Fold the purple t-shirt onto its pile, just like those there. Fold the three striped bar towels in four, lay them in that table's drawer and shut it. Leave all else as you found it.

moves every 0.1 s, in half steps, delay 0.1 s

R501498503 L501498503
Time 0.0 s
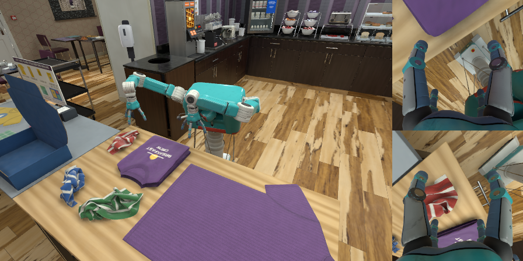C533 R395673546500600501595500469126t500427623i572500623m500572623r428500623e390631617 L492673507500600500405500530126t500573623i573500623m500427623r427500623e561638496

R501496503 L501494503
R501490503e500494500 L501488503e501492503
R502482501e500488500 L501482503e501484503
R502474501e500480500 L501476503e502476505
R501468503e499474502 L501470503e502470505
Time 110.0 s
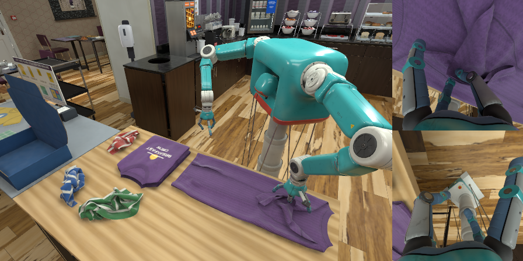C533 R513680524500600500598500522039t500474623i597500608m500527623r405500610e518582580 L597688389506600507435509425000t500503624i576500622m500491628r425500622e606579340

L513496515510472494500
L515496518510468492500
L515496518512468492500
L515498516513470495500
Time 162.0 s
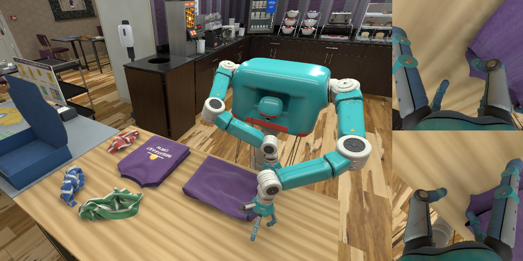C533 R588692417522597488416525548055t500466623i595500610m500535623r404500609e517613456 L561693369500600500413500550055t500534623i596500608m500466623r411500615e628616381

hold
hold
hold
R496484502501494506500t500495500m500505500 L504484500500494500500t500505500m500495500
R494468501503486510500t500487500m500513500 L510468497500486500500
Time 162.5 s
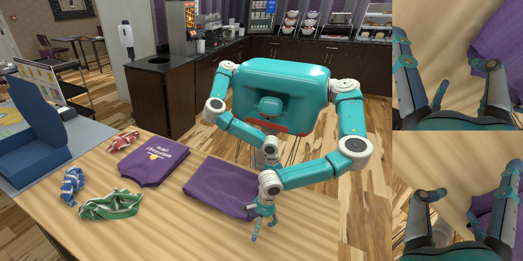C533 R588692417521597488416524548056t500465623i595500610m500535623r404500609e518612455 L561693369500600500413500549056t500535623i596500608m500466623r411500615e629616381

R490456503503478514500t500479500m500521500 L518454495500478500500
R484454504504474516500t500476500m500526500 L520450496500474500500t500502500
R480460504505472518500t500474499m500523500 L522454495500472500500
R476472506504470516500t500482499m500519499 L525460496502470499500m500499500
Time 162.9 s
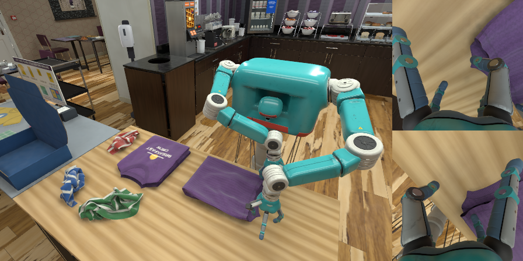C533 R585683417512599493407514534104t500441624i595500610m500558624r404500609e519604453 L565683368500600500406500534065t500539623i596500608m500461623r411500615e635611377

R471484506501468511500t500491500 L529464499502470499500
R463490506501468506500 L530468502500468500500
R455492505500468504500 L534472505500466500500
R452494507500466504500 L537474505500466500500
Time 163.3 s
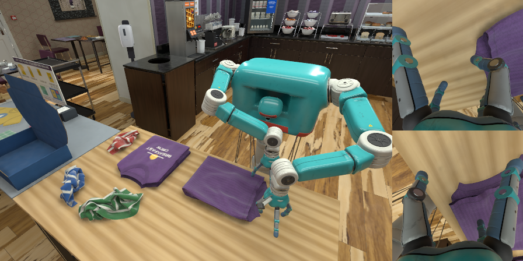C533 R577680418506600497401506511126t500427624i595500610m500573623r404500609e515601454 L571677368500600500401500510066t500540623i596500608m500461623r411500615e642607375

R447494507500466504500 L540476508500468500500
R443494507502468504500 L542478512500468500500
R440496507502468504500 L543480513500466500500
R438498508500466504500 L541480514502466499500
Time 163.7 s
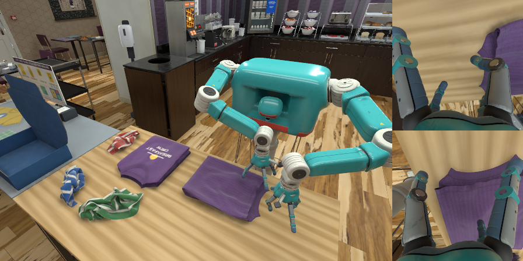C533 R565679419504600498401503486126t500427624i595500610m500573623r404500609e506598457 L579672369499600500401499485066t500540623i596500608m500461623r411500615e652604374

R437496508500466504500 L542482516502468499500
R438496510500468504500e461482520 L541484517500468500500
R438496510500468504500 L541486517500466500500
R441496508500466504500 L539486518500466500500
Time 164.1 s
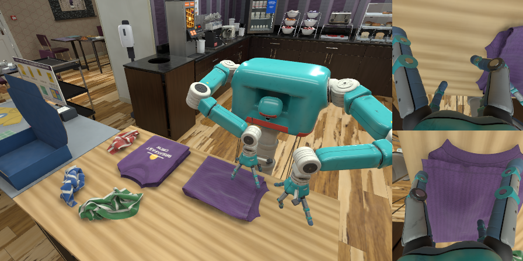C533 R551679421501600499408501462126t500427624i595500610m500573623r404500609e497595462 L588669373499600500408499461066t500540623i596500608m500461623r411500615e661602373

R443500507499466503500 L536488517500466500500
R442504510500466500500 L534488518500468500500
R442506510500466500500 L533490519502468499500
R442510510500466500500 L532490522502466499500
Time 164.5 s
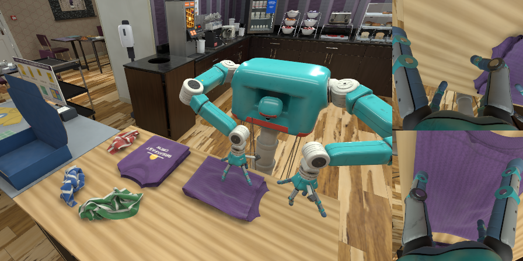C533 R538680423500600499421500439126t500427624i595500610m500573623r404500609e489594468 L596667376499600500420499440066t500540623i596500608m500461623r411500615e668601374

R442514510500468500500 L532490522500466500500
R442516510501468502500 L532492522499468498500
R447516510499470503500 L529494521500470500500
R453514509498472501500 L526494520500472500500
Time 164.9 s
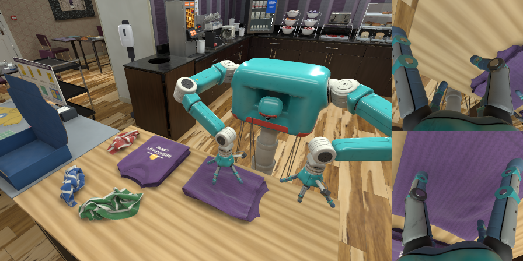C533 R526683425500600500438500422126t500427624i595500610m500573623r404500609e483595473 L603666381500600500438500422066t500540623i596500608m500461623r411500615e675600375

R463512508500478500500 L520496517500478500500
R473508505500484500500 L514498513500486500500
R486502503 L506498508500492500500
hold
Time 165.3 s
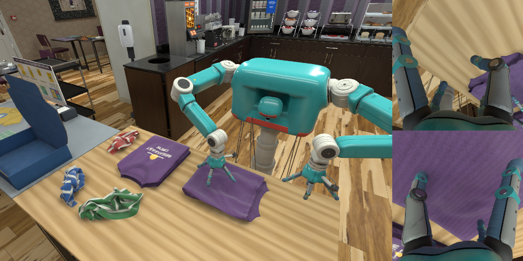C533 R518686426500600499450500413126t500427624i595500610m500573623r404500609e480596476 L606665384499600500450499413066t500540623i596500608m500461623r411500615e677599376

hold
hold
hold
hold
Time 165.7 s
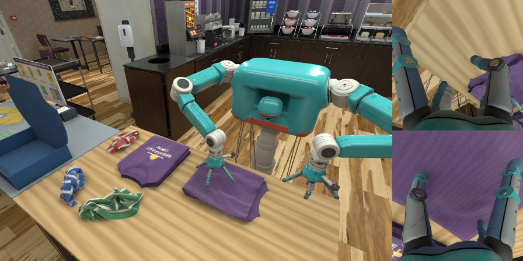C533 R518686426500600499450500413126t500427624i595500610m500573623r404500609e480596476 L606665384499600500451499413066t500540623i596500608m500461623r411500615e677599376

R502498499
hold
hold
R501496502
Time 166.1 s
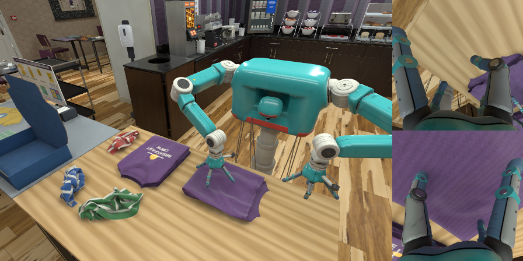C533 R518686426500600499450499413126t500427624i595500610m500573623r404500609e480596476 L606665384499600500450499413066t500540623i596500608m500461623r411500615e677599376

hold
R501496502500512500500
R501498502500534500500
R501498502500560500500
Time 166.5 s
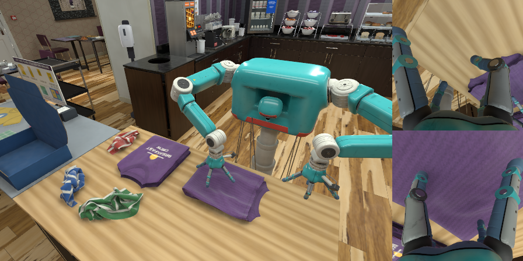C533 R518686426500600499444500417126t500427624i595500610m500573623r404500609e480597476 L606665384499600500450499413066t500540623i596500608m500461623r411500615e677599376

R501498502500584500500
R501496502500598500500e500502500
R501496502500602500500
R503498501500602500500
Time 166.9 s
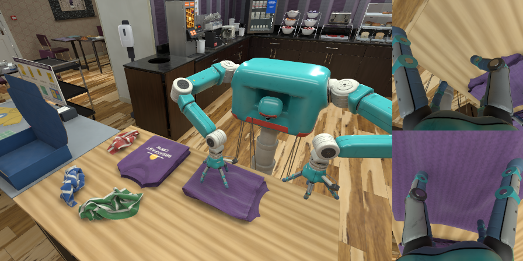C533 R518686426499600499406499467126t500427624i595500610m500573623r404500609e480597477 L606665384499600500450499413066t500540623i596500608m500461623r411500615e677599376

R503498501500604500500
R501498502500604500500e500500500
R498498501499602498500
R500496500499602498500
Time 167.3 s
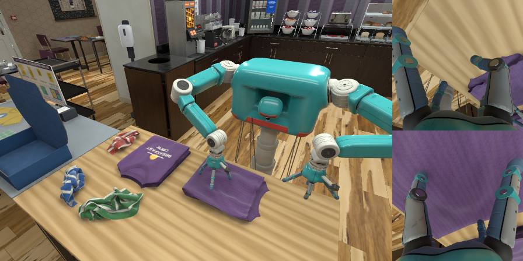C533 R518686426499600500409499542126t500427624i595500610m500573623r404500609e480598477 L606665384499600500450499413066t500540623i596500608m500461623r411500615e677600376

R501496502502602499500
R501496502502602499500
R501498502500602500500
R501498502500604500500
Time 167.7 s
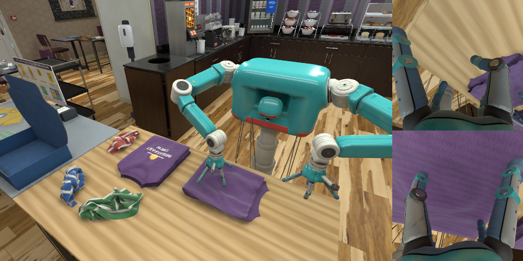C533 R518686426500600501463499593126t500427624i595500610m500573623r404500609e480600478 L606665384499600500450499413066t500540623i596500608m500461623r411500615e677600376

R501498502500604500500
R500498500500594500500e502504499
R501498502500580500500
R501496502500554500500
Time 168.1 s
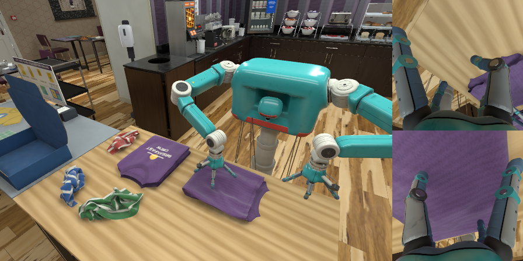C533 R518686426500600501534499594126t500427624i595500610m500573623r404500609e480601478 L606665384499600500450499413066t500540623i596500608m500461623r411500615e677599376

R501498502500524500500
R501498502500506500500
hold
hold
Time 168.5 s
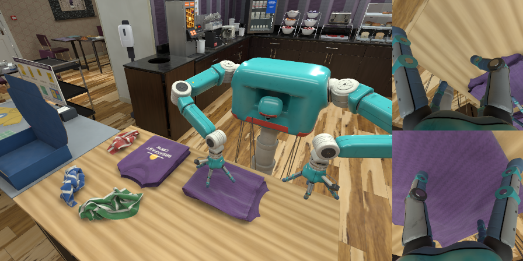C533 R518686426500600501550499586126t500427624i595500610m500573623r404500609e480601478 L606665384499600500450499413066t500540623i596500608m500461623r411500615e677599376

hold
R500504500
R500512500
R501516502
R501516502
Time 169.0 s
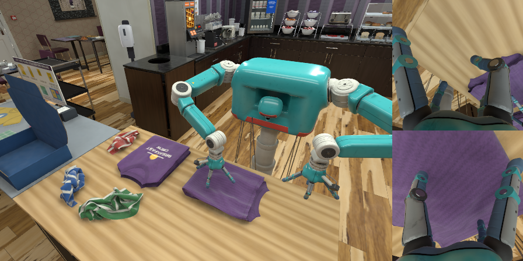C533 R518688426500600501550499587126t500427624i595500610m500573623r404500609e480603478 L606665384499600500450499413066t500540623i596500608m500461623r411500615e677599376

R500516500
R500514500
R501508502
hold
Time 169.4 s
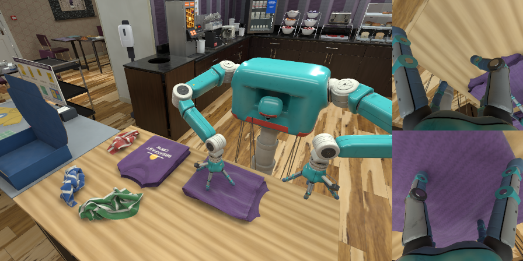C533 R518692426500600501550499587126t500427624i595500610m500573623r404500609e481605478 L606665384499600500450499413066t500540623i596500608m500461623r411500615e677599376

hold
hold
R500498500
R500500500
R501502502
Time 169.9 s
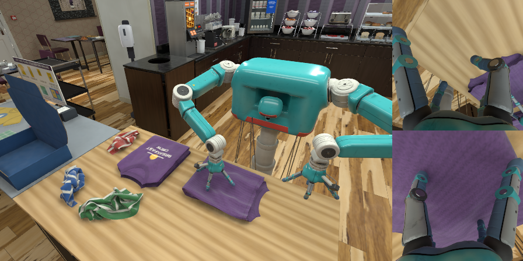C533 R518692426500600501550499587126t500427624i595500610m500573623r404500609e481605478 L606665384499600500450499413066t500540623i596500608m500461623r411500615e677599376

R501504502
R501504502
R501504502
R501504502
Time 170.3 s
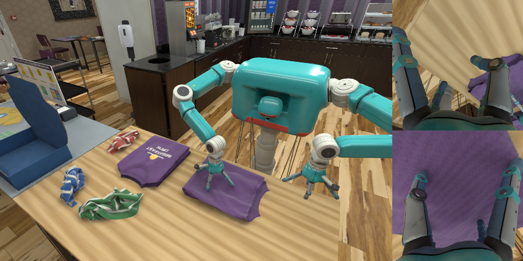C533 R518694426500600501550499587126t500427624i595500610m500573623r404500609e481606478 L606665384499600500450499413066t500540623i596500608m500461623r411500615e677599376

R501504502
R500502500
R500502500
R501502502t500500499
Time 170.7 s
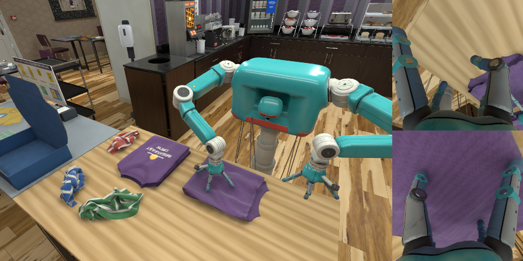C533 R518695426500600501550499587126t500427624i595500610m500573623r404500609e481607477 L606665384499600500450499413066t500540623i596500608m500461623r411500615e677599376

R501502502
R501502502
hold
R499500503m500499500
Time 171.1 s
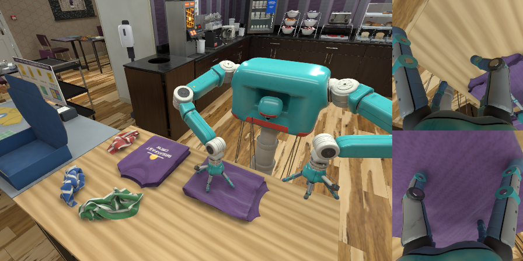C533 R518696426500600501550499587126t500427623i595500610m500573623r404500609e481608477 L606665384499600500450499413066t500540623i596500608m500461623r411500615e677599376

R501502502
hold
Rt500501501
Rm500499501
hold
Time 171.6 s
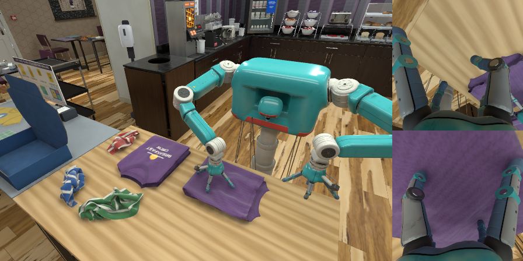C533 R518696426500600500550500587126t500427623i595500610m500573623r404500609e482608477 L606665384499600500450499413066t500540623i596500608m500461623r411500615e677599376

hold
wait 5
Rt500501501
R499500503500498500500
R499500498500494500500
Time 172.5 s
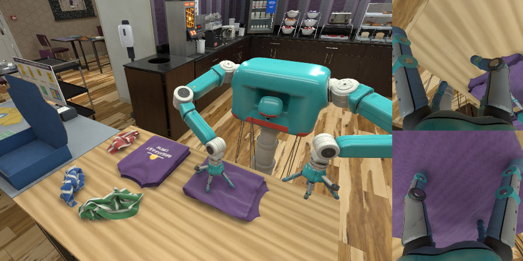C533 R518696426500600500549500587126t500427623i595500610m500573623r404500609e481608478 L606665384499600500450499413066t500540623i596500608m500461623r411500615e677599376

R497502495500488500500
R494502489500482500500t500501500
R493502488500478500500m500498501
R493502488500476500500
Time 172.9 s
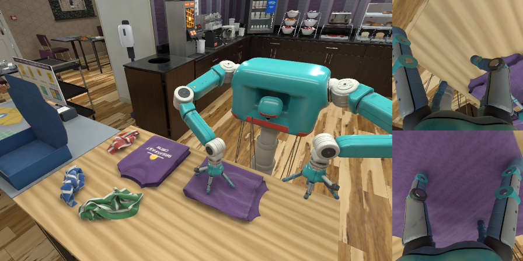C533 R517696424500600500539500592126t500428624i595500610m500574623r404500609e482608477 L606665384499600500450499413066t500540623i596500608m500461623r411500615e677599376

R493502488500476500500m500497501
R495502487500476500500
R496502488500476500500m500496501
R494502489500476500500t500500499
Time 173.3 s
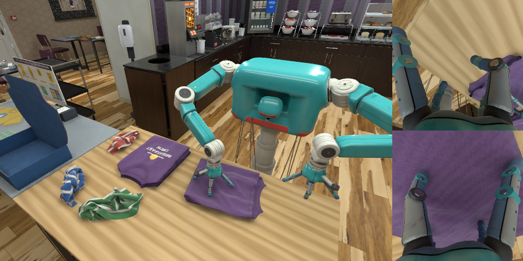C533 R516696421500600500523500597126t500428624i595500610m500574623r404500609e483608476 L606665384499600500450499413066t500540623i596500608m500461623r411500615e677599376

R494500489500474500500
R495500491500474500500m500496502
R495502491500476500500t500499500
R498502492500476500500
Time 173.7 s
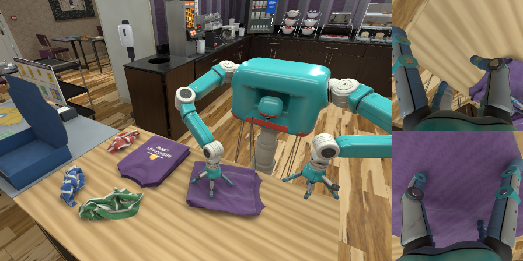C533 R515696419500600500506500600126t500428623i595500610m500573623r404500609e484608475 L606665384499600500450499413066t500540623i596500608m500461623r411500615e677599376

R499500494500474500500
R497500495500474500500
R498502496500476500500
R498502496498476501500t500501501
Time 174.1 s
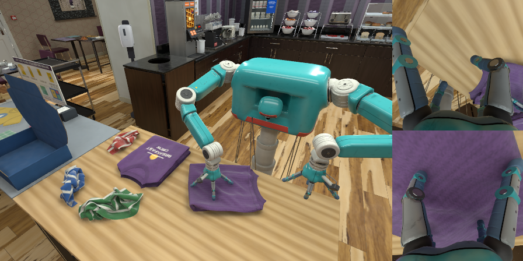C533 R514696418500600500489500599126t500427623i595500610m500573623r404500609e485608474 L606665384499600500450499413066t500540623i596500608m500461623r411500615e677599376

R498500496498474501500m500496501
R498500496500474500500
R498502496499474498500
R499502498499476498500
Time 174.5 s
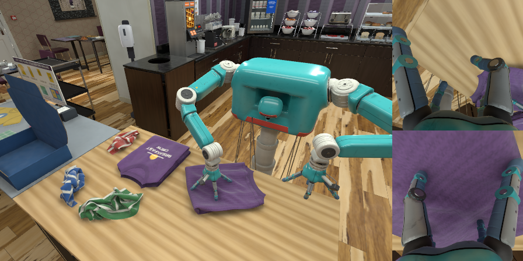C533 R514696417500600500471500596126t500427623i595500610m500572623r404500609e485608474 L606665384499600500450499413066t500540623i596500608m500461623r411500615e677599376

R497502499500476500500m500498501
R499500498498474501500
R500500500498474501500t500502500
R498502501500474500500
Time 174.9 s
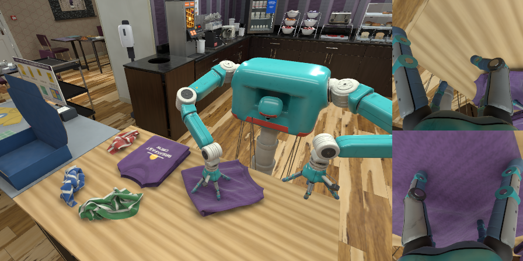C533 R514696416500600500457500590126t500427623i595500610m500572623r404500609e485608474 L606665384499600500450499413066t500540623i596500608m500461623r411500615e677599376

R498502501500474500500m500498501
R501500502500476500500t500501501
R502500504498476501500
R502502504498474501500m500499501
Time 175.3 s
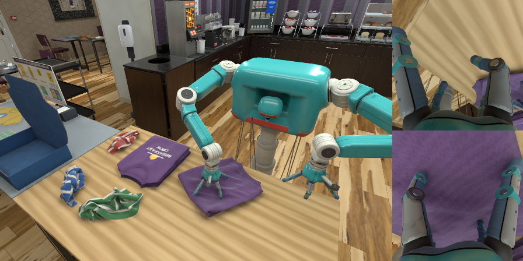C533 R514696417500600500441500580126t500427623i595500610m500572623r404500609e485608473 L606665384499600500450499413066t500540623i596500608m500461623r411500615e677599376

R500502504500474500500
R502502508500474500500
R503502510500476500500
R503502510500476500500
